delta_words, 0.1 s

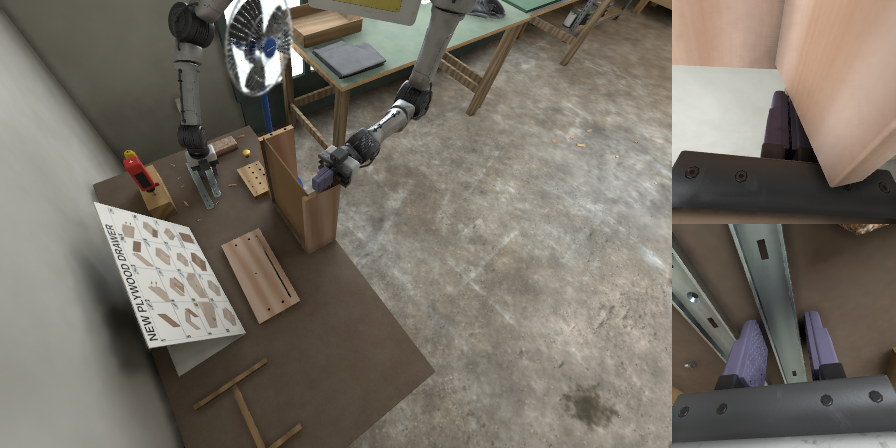R -436 908 786, 1 100 1, 90 -1 44, 37. L -14 587 485, -66 0 -76, 76 0 -66, 0. Base. Camera 1700, 4 85 53, 100 -5 0

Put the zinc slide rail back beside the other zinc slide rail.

R right 1 up 3 tipaway 0 open 1 L right 0 open 5 B500500500
